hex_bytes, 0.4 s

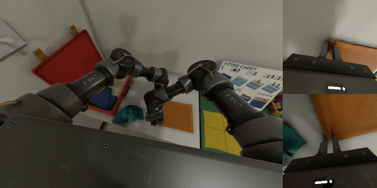R 93 684 193, 10 99 4, 97 -9 -22, 16. L 142 683 371, 11 99 7, 97 -9 -22, 16. Base. Head 10 58. Camera 1500, 0 85 53, 100 0 0

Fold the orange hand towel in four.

80B83F8017F48067FEF1C7F68358027F07FE7FCF1D800800800800800
